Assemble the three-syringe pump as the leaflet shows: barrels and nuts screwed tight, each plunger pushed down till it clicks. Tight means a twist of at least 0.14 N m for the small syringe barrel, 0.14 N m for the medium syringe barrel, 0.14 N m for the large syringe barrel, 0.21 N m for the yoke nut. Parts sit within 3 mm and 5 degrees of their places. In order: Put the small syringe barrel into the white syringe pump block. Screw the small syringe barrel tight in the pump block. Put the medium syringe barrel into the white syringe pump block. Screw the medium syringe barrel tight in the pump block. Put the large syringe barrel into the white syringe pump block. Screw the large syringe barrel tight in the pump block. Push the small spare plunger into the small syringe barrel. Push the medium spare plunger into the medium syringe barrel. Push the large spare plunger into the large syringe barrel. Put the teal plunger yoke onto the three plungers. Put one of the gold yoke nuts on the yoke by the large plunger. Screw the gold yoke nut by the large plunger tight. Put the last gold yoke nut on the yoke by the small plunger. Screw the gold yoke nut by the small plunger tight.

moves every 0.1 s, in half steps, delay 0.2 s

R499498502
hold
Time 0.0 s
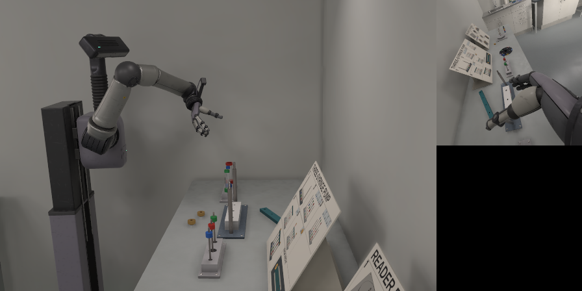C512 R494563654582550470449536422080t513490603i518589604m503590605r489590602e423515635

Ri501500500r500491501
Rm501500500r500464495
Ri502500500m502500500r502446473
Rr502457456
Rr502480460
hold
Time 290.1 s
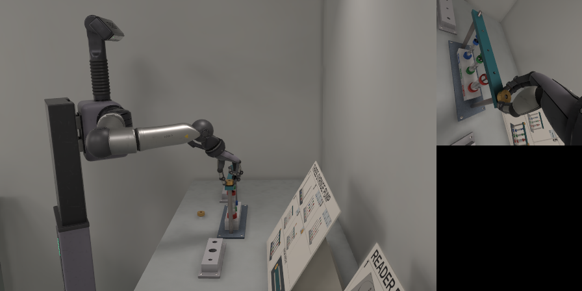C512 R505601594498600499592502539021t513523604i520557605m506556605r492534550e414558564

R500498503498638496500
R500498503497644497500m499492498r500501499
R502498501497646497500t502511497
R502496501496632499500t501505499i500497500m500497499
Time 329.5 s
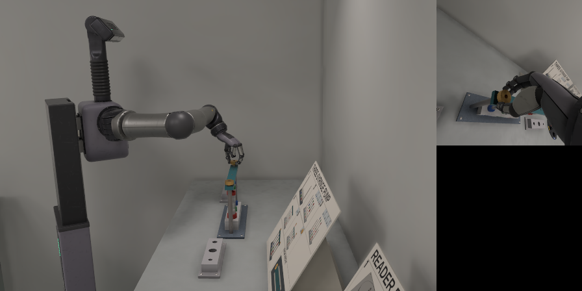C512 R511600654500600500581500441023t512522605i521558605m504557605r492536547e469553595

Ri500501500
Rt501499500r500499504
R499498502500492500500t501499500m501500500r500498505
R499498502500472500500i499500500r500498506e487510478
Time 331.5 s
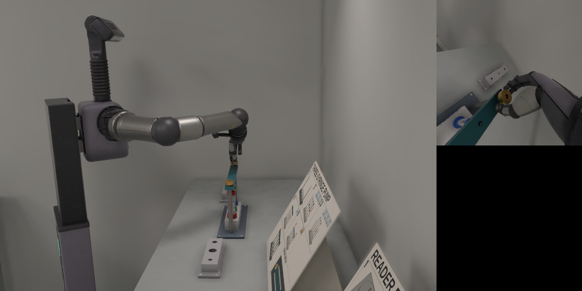C512 R512600653500600499485501599030t512518605i520561605m505561605r492534555e461556585

R497498503502404501500t500505500m500495500
R499498502502458501500t500500499i500495500m500495500
R497498500500512500500i501500500m500495500
R496498499498568499500t500505499i500498499m500499499
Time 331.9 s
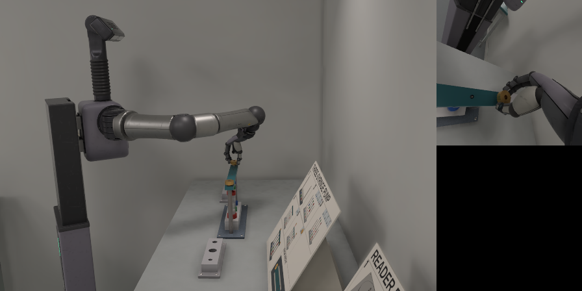C512 R512600654500600500423500564024t513520605i520557605m505557605r492534555e471556599

R497498497498608499500t501511498i499497499m500498498r500500498
R498498499500632500500t502516497i499494499m500495498
R497498500500642500500t503514497m500494498r500500497
R496498502500646500500i499493498e423506418
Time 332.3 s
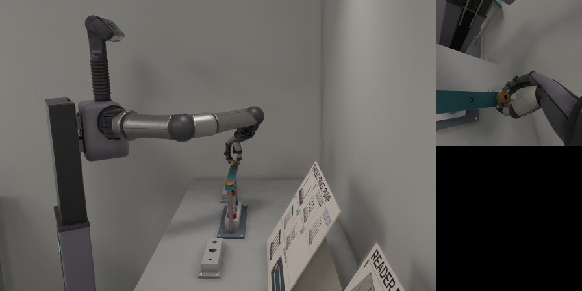C512 R512600654500600500439501580022t511521604i520556605m505556605r492534555e468556595

R496498502503646500500t503512497m499493497r500500498
R496498502504642498500r500500498
R496498502504636498500
R496498502503634497500r500500498
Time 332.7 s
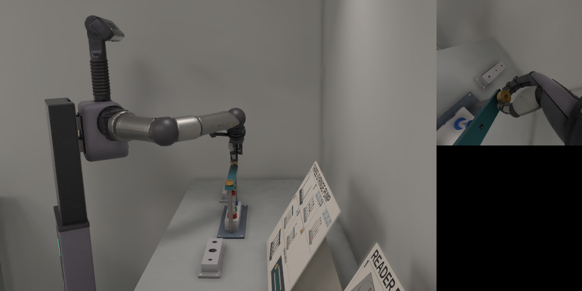C512 R512600654500600498516502599021t512523604i520556605m506556605r492534552e456556581

R497498503501636498500
R497498503501640498500r500500498
R497498503501644496500e553494543
R497498503500646494500
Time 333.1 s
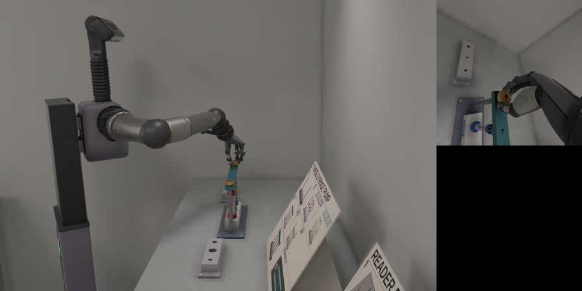C512 R511600654498600499580502559021t512523604i520557605m505556605r492534550e452556578

R497498503500646494500t503511497r500501499
R497496503498632496500t501505499i500497499m500497499
R499498502498608496500t499500500i500501500m500501500r500500501
R499496502498560496500t500499500i500502500m500502500r500499501
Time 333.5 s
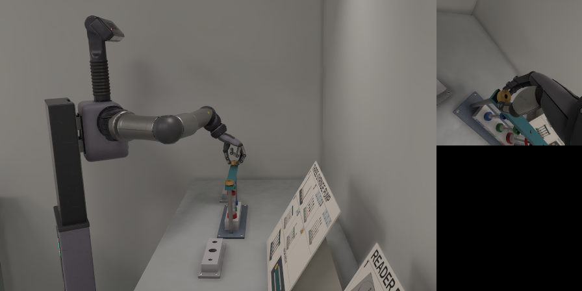C512 R511600654498600500598502482021t512523604i520557605m505556605r492534548e462555587

R499498502500504497500t500498500i500503500m500503500
R499498502500448500500t501498500i500503500
R497498500500402500500i500501500e445512429
R497498500500374500500
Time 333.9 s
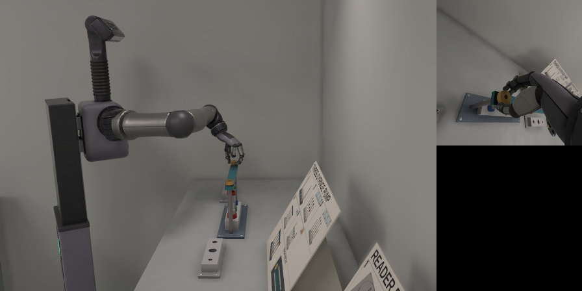C512 R511600654500600500582500443026t511520604i520559605m505558605r492534549e468553595

R497496500501362498500t501499500m500501500r500500503
R499496502501358498500i500501500r500500504
R497496503501360498500r500500505
R500496503503362497500t500499500
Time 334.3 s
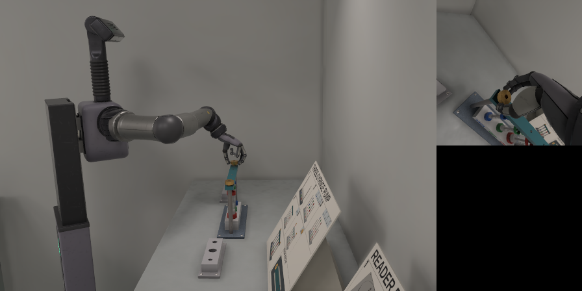C512 R511600654498600500600502502028t512519604i520560605m505560605r492534549e459555583

R503494503503366497500r500500502
R503496503503366497500
R503496503503362497500
R500496503504358498500r500500501e553500543
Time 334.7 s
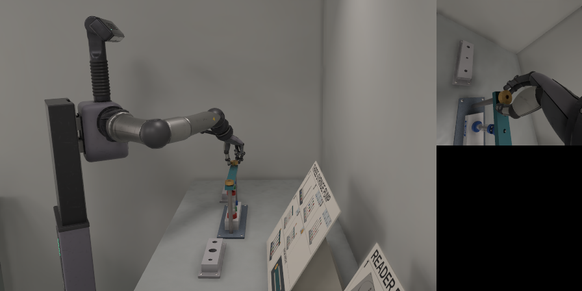C512 R511600654498600499569502572030t512518604i520561605m505561605r492534554e452556577

R499496504506356500500
R498496506504354501500
R498496506503354500500
R498496506503364500500t500505500i500496500m500496500e571500596
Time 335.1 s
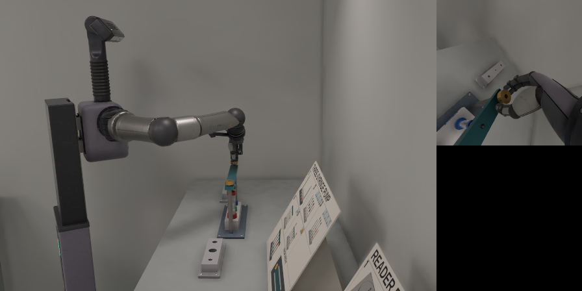C512 R512600653500600498497502600030t512518604i520561605m505561605r492534555e459556584

R499496504503384500500
R497498503502424501500i500496500m500495500
R497496500500480500500t500499500i500496500m500495500
R497498500498536499500i500495500m500495500
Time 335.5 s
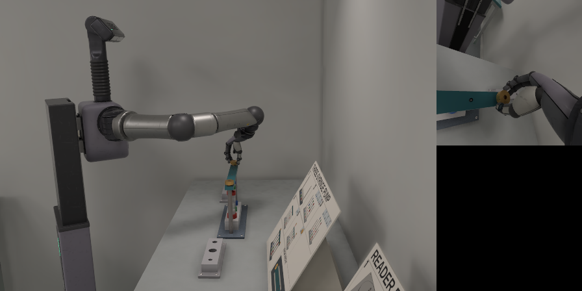C512 R512600654500600500428500569025t513520605i520558605m505558605r492534555e470556598

R496498499498586499500t500504499i499499500m501500500
R498498499498620499500t501510498i499499499m500499499r500500499
R498498499500638500500t501515497i499497499m500497498r500500497
R497498500500642500500t502514497i499494499m500494498
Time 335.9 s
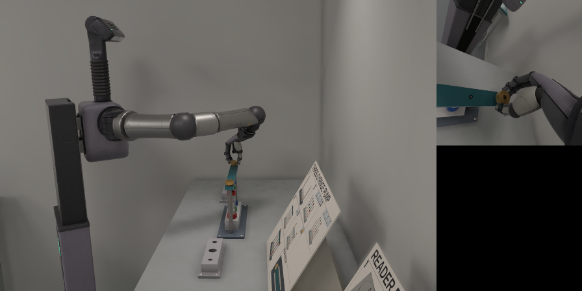C512 R512600654500600500432500573023t513519605i520556606m505555606r492534555e470555597

R496498502503644500500i499493498m500493497
R496498505503642500500i499492498r500500498
R497498503504638498500t503512497r500500498
R497498503503636497500r500500498
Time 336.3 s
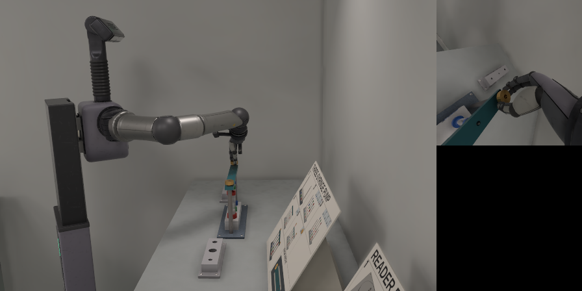C512 R512600654500600498504502600021t512523604i520557606m505556605r492534553e458555583

R497498503503634497500
R497498503500636497500t504512497r500500498e516500512
R497498503500640497500
R499498504500644497500e562492554
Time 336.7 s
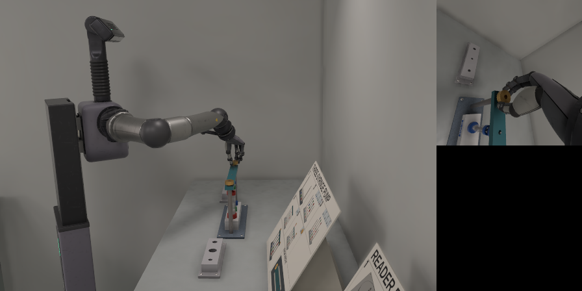C512 R512600654499600499573502568021t511523604i520557605m505556605r492534550e452556578

R499498504501646496500r500501498
R499498504498642496500t503509498i499495499m499495499r500501499
R499498504498622496500t501503500i500498500m500498500r500500501
R499498504497596497500t500499500i500501500m500501500r500499501
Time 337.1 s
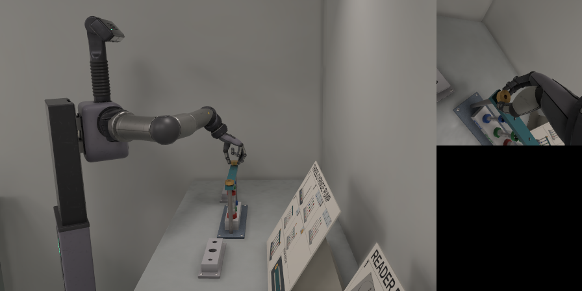C512 R511600654498600500600502494021t512523604i520557605m505556605r492534548e460554584

R499498502497560497500t500498500i500502500m501502500
Rt501497500i500504500m500503500e516504524
R497498500497512500500
Ri500502500
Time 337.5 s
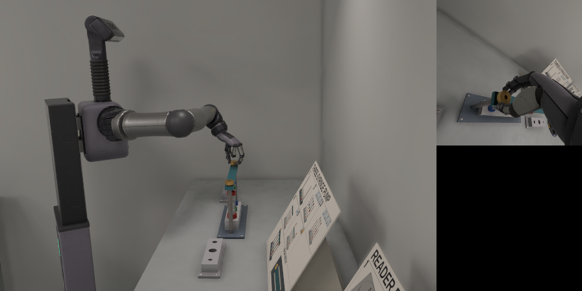C512 R512600654500600501580501440025t511520605i520558605m505558605r492534549e469552596

Rt500499500m500501500r500500503
Rr500500504
R499498502500488500500r500500505
R499498502500466500500r500500504
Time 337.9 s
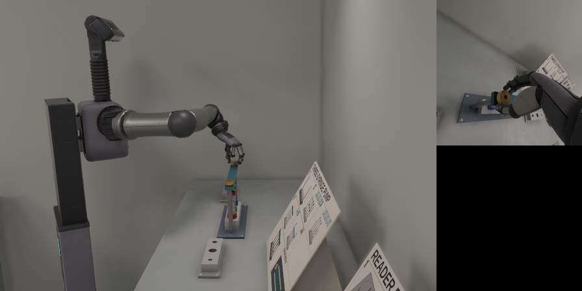C512 R511600654500600500576500435029t512519605i520561606m505560606r492534549e470553597

R499498502500434500500
R497498500500400500500t501500500
R497498500500374500500
R497498500501362498500
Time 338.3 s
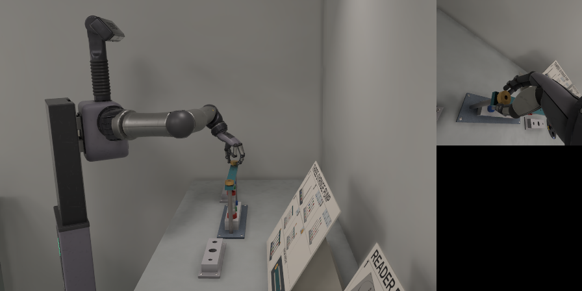C512 R512600654500600500586500448030t512518605i520561606m505560606r492534555e468553594

R497498500501358498500
R499498502501360498500
R500496503503362497500
R502496501504366498500
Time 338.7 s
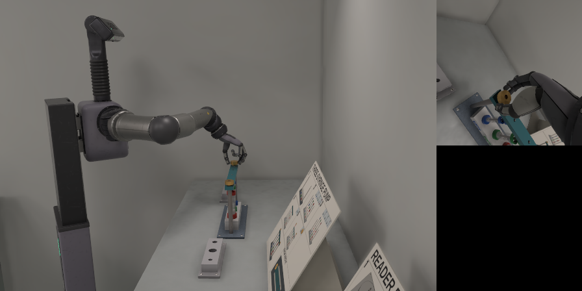C512 R511600654499600499598502520030t513518605i520561606m505560606r492534555e456555581

R502496501504366498500
R502496501503364497500e533502523
R502498504504358498500
R499498504503356500500
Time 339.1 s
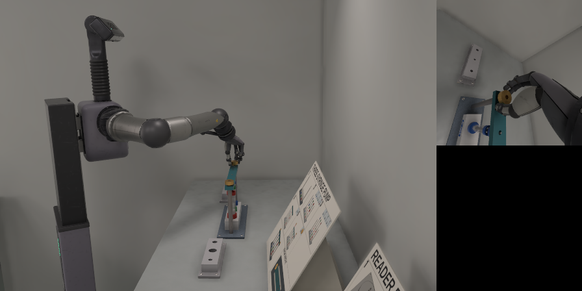C512 R511600654499600499556502583030t513518605i520561606m505560606r492534555e452556578

R499496504503354500500
R498496506503354500500e579502592
R498496506503360500500t500506500i500494500m500494500
R497498503503382500500
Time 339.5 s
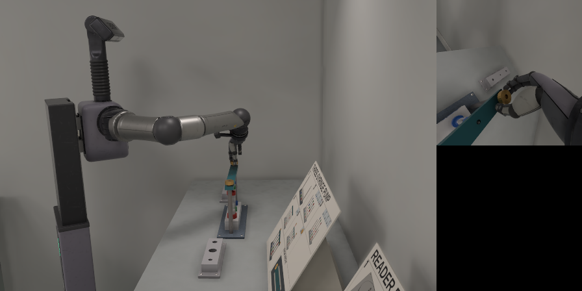C512 R512600654500600499479501598030t513518605i520561606m505560606r492534555e462555586

R497498503502418501500i500494500m500494500
R497498500500474500500t499501500i500498500m500499500
R497498500500530500500t499507498i499497499m500497498
R497498500498582499500t500512497i499495499m500495498r500500498
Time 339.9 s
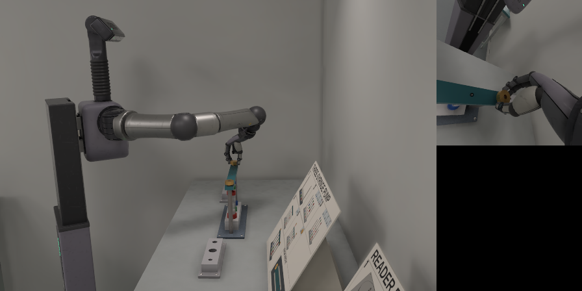C512 R512600654500600500421500562023t513521605i520557606m505556606r492534555e472555600

R497498500500618500500t501515496i499493498m500494498
R497498500500636500500m500494498r500500497
R497498500500642500500t502514496m500493497
R496498502501644498500i498493498r500500498
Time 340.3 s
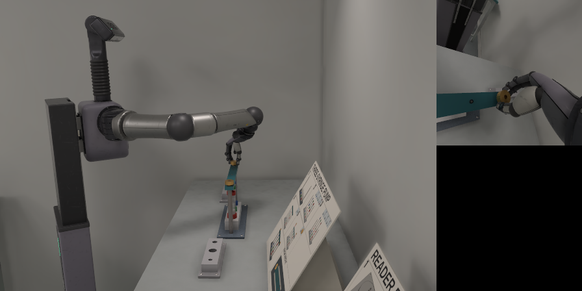C512 R512600654500600499445501583021t512522605i520556606m505555605r492534554e467555594

R497498503501642498500r500500498
R497498503504638498500
R497498503504634498500t503514497m499493498r500500498
R497498503501632498500e489506488
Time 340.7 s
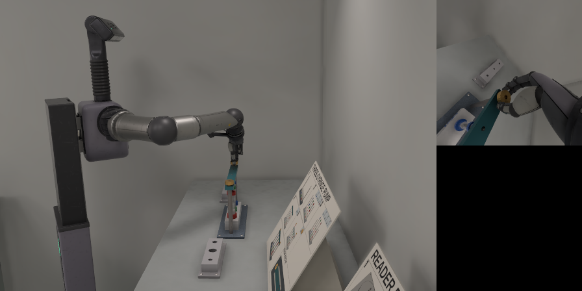C512 R512600654500600498523502597020t512522604i520556606m506556605r492534551e455555581

R497498503501632498500r500501498
R497498503500636497500
R500498503500640497500e557490550
R500498503498644496500t504513496i499492498m500492497r500501499
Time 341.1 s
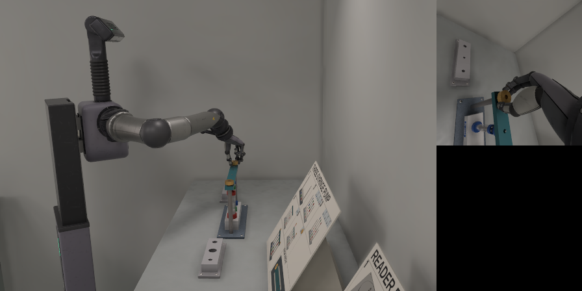C512 R511600654498600499583502555020t511523605i520556606m505556605r492534549e452556578

R500498503498644496500t504511497i499493498m500493498
R499498502497628497500t501505499i500497499m500497499
R499498502497602497500t499500500i500501500m500501500r500499501
R497498503497548497500t500499500i500502500m500503500
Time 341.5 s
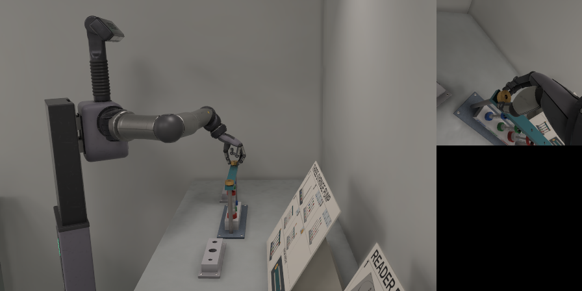C512 R511600654499600501598501478021t512523605i520556606m505556605r492535548e462554587

R499498502498494499500t500498500i500504500m500503500e498504499
R497498500497436500500t501496500i500504500m500504500e468514454
R498498499499396502500
R498498499500370500500r500500501
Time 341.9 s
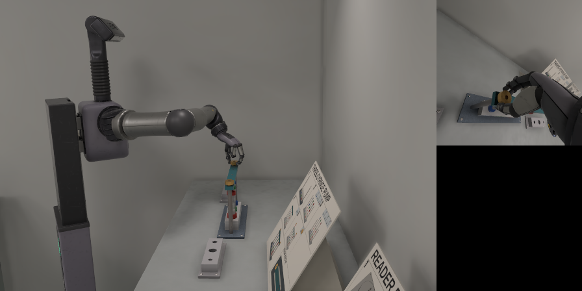C512 R512600654500600500583500444025t511521605i520558605m505559606r492534548e468552595

R497496500501360498500t501499500r500500504
R497496500501360498500r500499505
R499496502503364497500m501499500r500500505
R500496503503368497500r500500503
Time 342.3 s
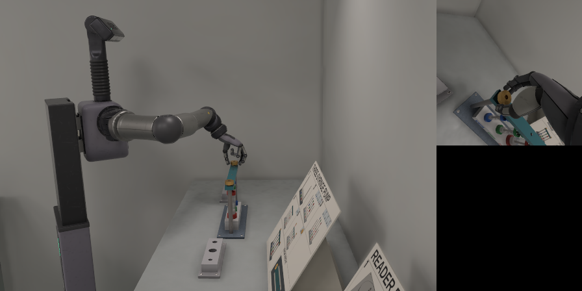C512 R511600654498600500600502506031t512517605i520561606m505561606r492534550e458555583

R503496503503368497500
R503498503503368497500r500500501
R502498501503366497500
R500498503504364498500e553502543
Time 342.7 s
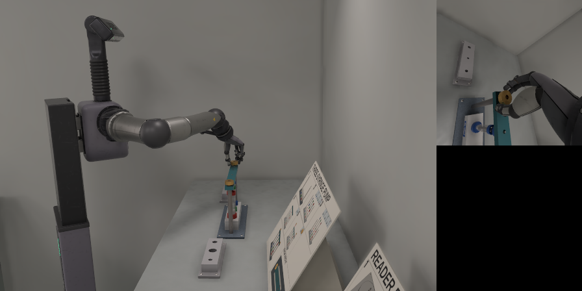C512 R511600654498600499567502574031t512517605i520561606m506561606r492534555e452556578

R499496504503358500500
R498496506503356500500
R498496506503354500500
R498496506503364500500t500506500i500494500m500494500
